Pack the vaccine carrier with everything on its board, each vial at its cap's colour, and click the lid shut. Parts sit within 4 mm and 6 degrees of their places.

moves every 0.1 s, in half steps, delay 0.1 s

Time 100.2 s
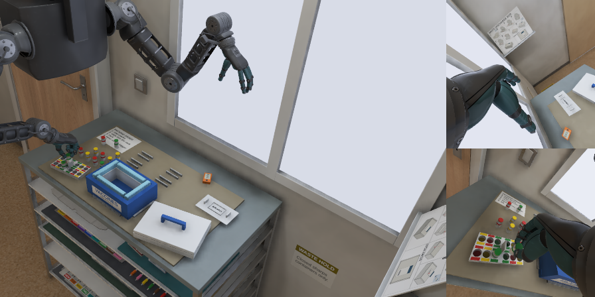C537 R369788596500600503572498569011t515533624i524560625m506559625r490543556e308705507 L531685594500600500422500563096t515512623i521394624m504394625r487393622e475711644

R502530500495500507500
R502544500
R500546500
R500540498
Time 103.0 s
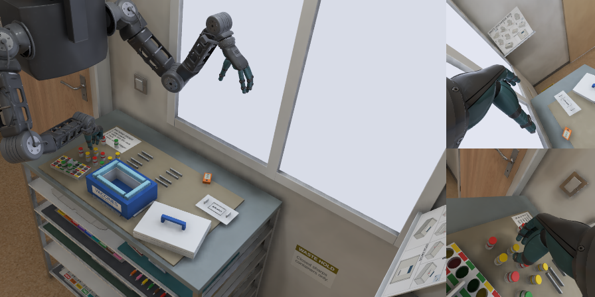C537 R388796627500600500513500599028t515525624i524569625m506569625r490540566e364720520 L531685594500600500422500563096t515512623i521394624m504394625r487393622e475711644

hold
R500500500
hold
hold
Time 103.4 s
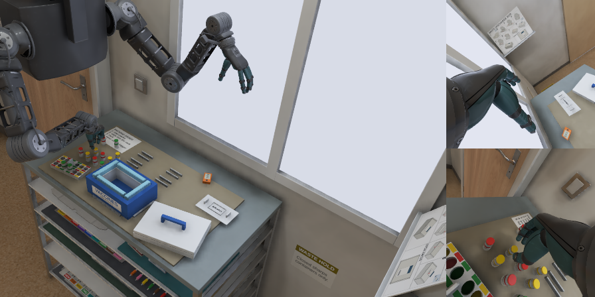C537 R389796628500600500511500599028t515525624i524569625m506569625r490540566e366719521 L531686594500600500422500563096t515512623i521394624m504394625r487393622e475711644

hold
R503518504
R503536508t500504500i500495500m500496500
R503534508
R500522502t500504500i500495500m500496500
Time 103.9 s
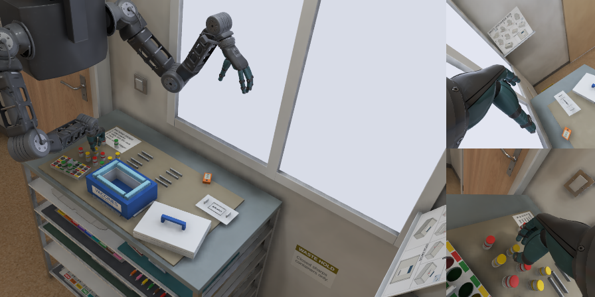C537 R389800629500600500511500599025t515527624i524567625m506567625r490540566e367720523 L531686594500600500422500563096t515512623i521394624m504394625r487393622e475711644

R498512498500498500500t500504500i500495500m500496500
R498506500i500495500m500496500
Rt500503500i500495500m500496500
R500502500t500501500m500496500
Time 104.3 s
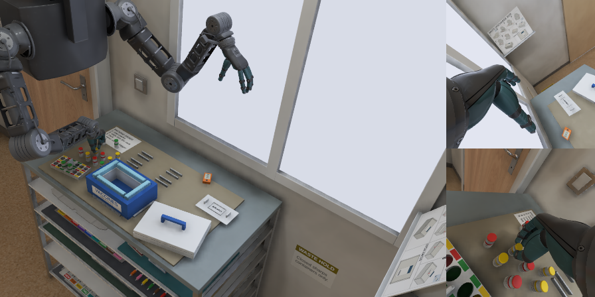C537 R389803629500600500510500599015t515531624i524561626m506562625r490540566e367721524 L531685594500600500422500563096t515512623i521394624m504394625r487393622e475711644

Rt500499500i500500499m500496500
R500500500m500495500
R500498500t500504499i500497499m500500499
R500496500t501510498i499495500m500499499r500500499
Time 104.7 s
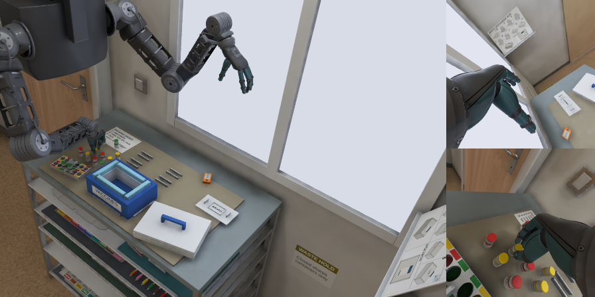C537 R389803629500600500510500599015t515529625i524560625m506558625r490540566e367721524 L531685594500600500422500563096t515512623i521394624m504394625r487393622e475711644

R500490500r500500497
R500482500t501509498i499495499m500497499
R500468500i499493498r500500497
R497452496500502500500m500496498r500500497
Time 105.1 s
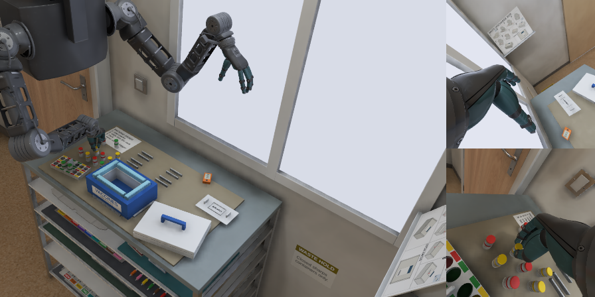C537 R389800629500600500510500599012t515532624i524560626m506559625r490540563e367721524 L531686594500600500422500563096t515512623i521394624m504394625r487393622e475711644

R483434484500506500500t501509497
R465426469500512500500r500500497
R440446452500518502500r500501497
R424474441500522502500t501511497i498493497
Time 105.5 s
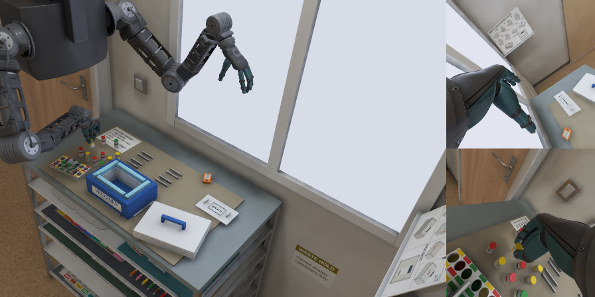C537 R384786625500600500517500599012t515532624i524559626m506559625r490541560e361719517 L531685594500600500422500563096t515512623i521394624m504394625r487393622e475711644

R415494432500524502500t501512497i498492497m500496499r500501498
R415500432500526502500r500501498
R417504434500526502500
R424510439500522502500r500501499
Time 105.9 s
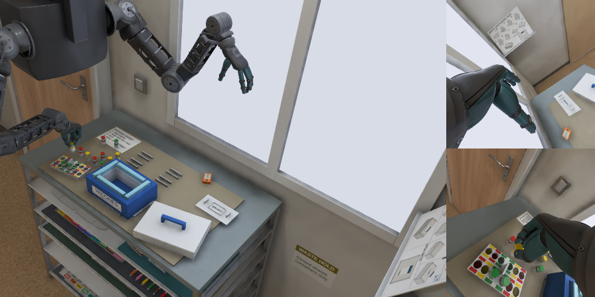C537 R366784610498600501534500594011t515532624i524559626m507559625r490542557e335713506 L531685594500600500422500563096t515512623i521394624m504394625r487393622e475711644

R447518456500516500500
R470522476500510500500
R489516492
hold
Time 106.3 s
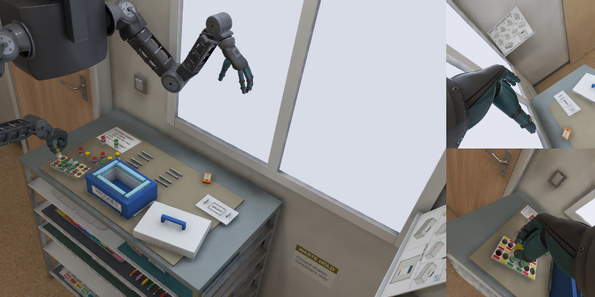C537 R356788602498600501544500590011t515532624i524559626m507559625r490543556e317705502 L531685594500600500422500563096t515512623i521394624m504394625r487393622e475711644

hold
hold
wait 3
R504502501504500512500e531502491
R507504503507500521500
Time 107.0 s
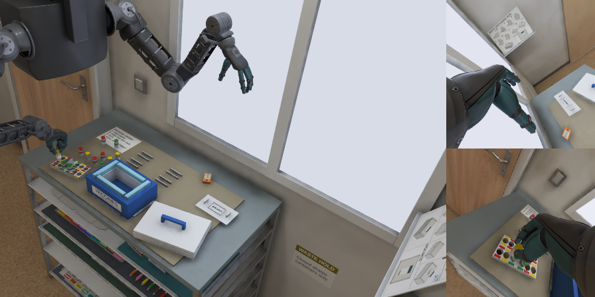C537 R356788602498600501544500590011t515532624i524559626m507559625r490543556e317705502 L531686594500600500422500563096t515512623i521394624m504394625r487393622e475711644

R507514503507500517500t503512496m499496498
R500526502
R498538500503500504500
R500546500
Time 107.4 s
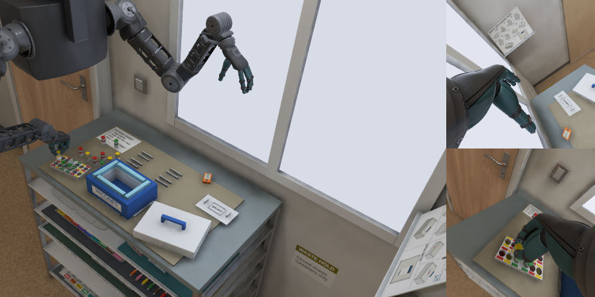C537 R357791603487599505544501590011t515532624i524559626m506558625r490543556e324706501 L531686594500600500422500563096t515512623i521394624m504394625r487393622e475711644

R500542500500500500500
R500530500
R500520500
R500516500
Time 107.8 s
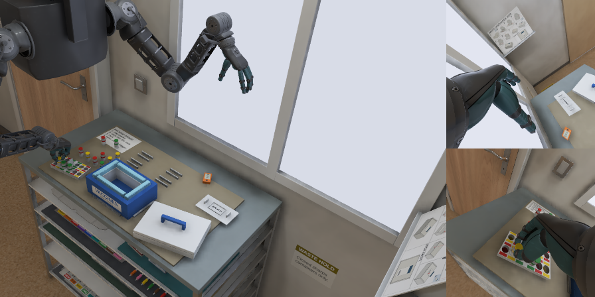C537 R357800603487599506544501590011t515532624i524559626m506558625r490543556e326709503 L531686594500600500422500563096t515512623i521394624m504394625r487393622e475711644

hold
hold
R500500500
hold
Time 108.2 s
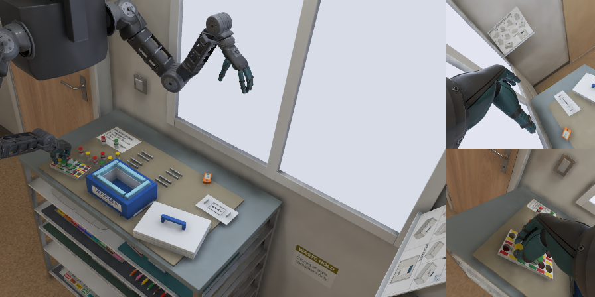C537 R357802603487599506544501590011t515532624i524559626m506558625r490543556e327710504 L531685594500600500422500563096t515512623i521394624m504394625r487393622e475711644

Rt501509498i499493498m500498500
Rt500503499i500498499m500499499
R500498500t500499500i500501500m500501500
Rt500497500i500503500m500503500
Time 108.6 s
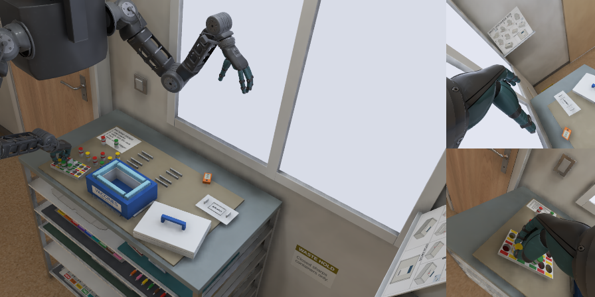C537 R357802603487599506544501590012t515532624i524559626m506559625r490543556e327710504 L531685594500600500422500563096t515512623i521394624m504394625r487393622e475711644

R500494500t500495500i500505500m500505500
R500472500
R503454504t500496500i500507500m500506500r500499502
R518466526497500496500t500498500m500505500r500499505
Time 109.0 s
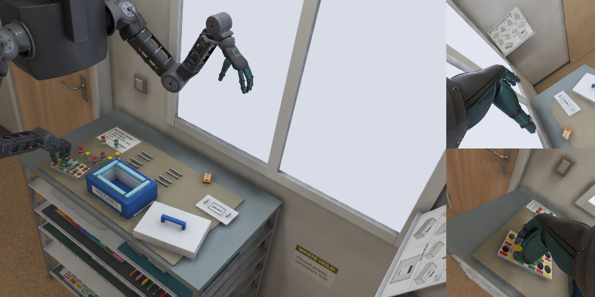C537 R357799603487599506544501590021t515527624i524564626m506563625r490543556e326709503 L531685594500600500422500563096t515512623i521394624m504394625r487393622e475711644

R535490555497500490500r500497507e520540535
R554502587496500486500r500498506
R561504598494500485500r500499505
R553502585494500487500
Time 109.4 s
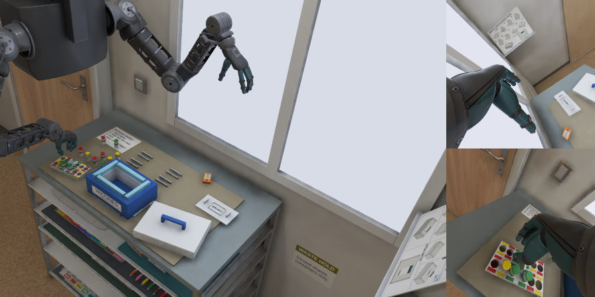C537 R364795613493600503544500590028t515525624i524569626m506568625r490540563e329716510 L531686594500600500422500563096t515512623i521394624m504394625r487393622e475711644

R537502557495500491500
R518502526497500494500r500500501
R505500509
R500500500
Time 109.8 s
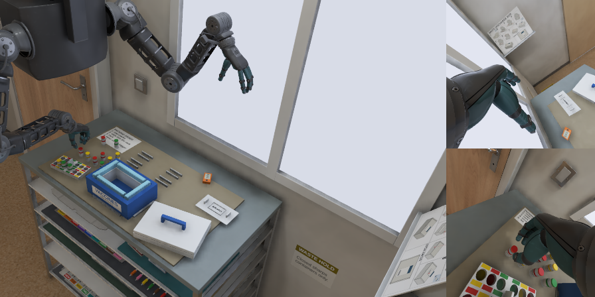C537 R372796627500600500544500590028t515525624i524569626m506568625r490540566e334725522 L531685594500600500422500563096t515512623i521394624m504394625r487393622e475711644

hold
hold
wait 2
R500518500
R500536502t500504500i500494499m501496500
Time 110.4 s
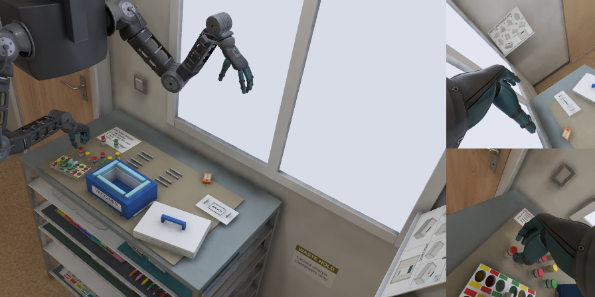C537 R372796627500600500544500590028t515525624i524569626m506568625r490540566e334725522 L531686594500600500422500563096t515512623i521394624m504394625r487393622e475711644

R500534502
R500522500t500504501i500494500
R502512500t500504500i500496500m500496500
Rt500504500i500496500m500496500
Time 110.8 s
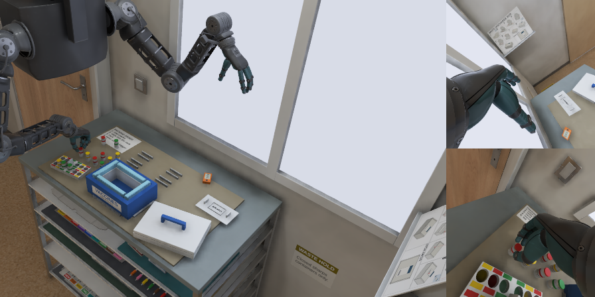C537 R372802627500600500544500590020t515529624i524563625m507564625r490540566e334726523 L531685594500600500422500563096t515512623i521394624m504394625r487393622e475711644

R500502500t500506500i500495500m500496501
Ri500495500m500496500
Rt500502499i499500500m499500500
Rt501506498i499498499m499498499r500500499
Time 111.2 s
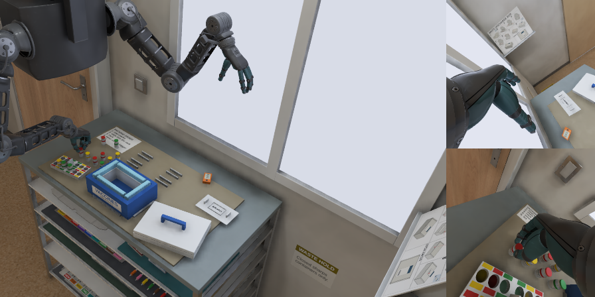C537 R373803627500600500544500590013t515532625i525560626m507561626r490540566e334726524 L531685594500600500422500563096t515512623i521394624m504394625r487393622e475711644

R500500500t501511496i498496498m499496498r500500497
R500498500t501513496i499493498m500494497
R500492500r500500497
R500482500t501508498i499495498m500495498r500500497
